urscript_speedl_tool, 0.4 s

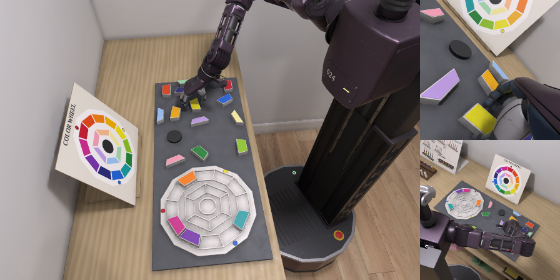R -71 860 796, 0 100 0, -96 0 -27, 45, tips 13 11 105, 20 68 105, 5 68 105, -8 34 55, -18 33 49. Base. Camera 893, -1 81 59, 100 2 0

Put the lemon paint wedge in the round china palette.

speedl(in_tool([-0.001, 0.001, 0.005, 0.00, 0.00, 0.00]), a=5)
rq_move(135)
set_thumb([0.001, 0.016, 0.000])
set_index([0.000, -0.015, 0.000])
set_middle([0.000, -0.015, 0.000])
set_ring([0.000, 0.000, 0.000])
set_little([0.000, 0.000, 0.000])
set_base([0.000, 0.000, 0.000])
